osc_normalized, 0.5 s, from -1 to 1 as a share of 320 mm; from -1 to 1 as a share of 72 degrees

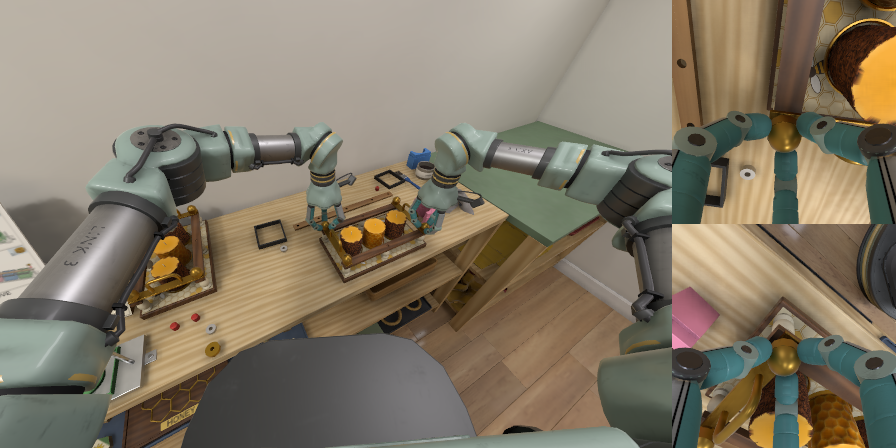R 543 -293 92, 1 0 -100, -52 85 0, 21, tips 0 -19 146, 15 11 146, -15 11 147. L 569 -5 91, 0 0 -100, -49 -87 0, 22, tips 0 19 146, 15 -10 147, -17 -8 147. Base. Head -4 45. Camera 110 -7 552, 70 -5 -71, -6 -100 0

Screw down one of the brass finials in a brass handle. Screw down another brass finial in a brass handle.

[0.000, 0.000, 0.000, 0.000, 0.000, 0.000, 0.62, 0.000, -0.009, -0.001, 0.010, 0.003, 0.000, -0.010, 0.005, 0.000, 0.000, 0.000, -0.001, 0.000, 0.000, 0.000, 0.59, 0.000, 0.013, -0.001, 0.019, -0.009, 0.000, -0.012, -0.008, 0.000, 0.000, 0.000, 0.000, 0.000, 0.000]
